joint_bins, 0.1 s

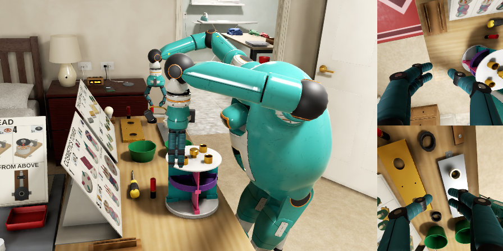R joints 120 109 -120 102 -75 74 23, 374 -514 952, -1 2 -100, -98 22 1, 30, tips 0 -24 145, 12 23 146, -12 24 146. L joints 112 92 -82 96 -70 97 -74, 452 387 1100, 0 -1 -100, -23 -97 1, 29, tips 0 24 146, 12 -23 147, -12 -23 147. Torso joints 462. Base. Camera 627 1212 1524, -22 -90 -37, -97 23 3

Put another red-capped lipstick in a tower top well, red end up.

120 125 127 110 135 124 109 61 128 128 128 128 128 128 128 128 128 128 128 128 128 128 128 128 59 128 128 128 128 128 128 128 128 128 128 128 128 128
